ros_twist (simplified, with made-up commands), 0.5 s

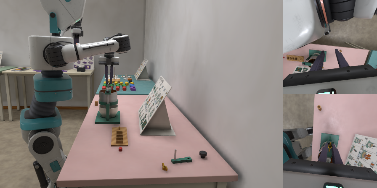R 387 36 219, 0 0 -100, 93 -36 0, 17. L 207 160 387, 0 1 -100, 10 99 1, 46. Base. Camera -62 -1310 474, 45 87 -23, 89 -45 4

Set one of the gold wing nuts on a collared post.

right_twist: {linear: {x: -0.001, y: 0.000, z: -0.010}, angular: {x: 0.00, y: 0.00, z: 0.00}}
right_gripper: {position: 0.008}
left_twist: {linear: {x: 0.000, y: 0.000, z: 0.000}, angular: {x: 0.00, y: 0.00, z: 0.00}}
left_gripper: {position: 0.046}
cmd_vel: {linear: {x: 0.000, y: 0.000}, angular: {z: 0.000}}
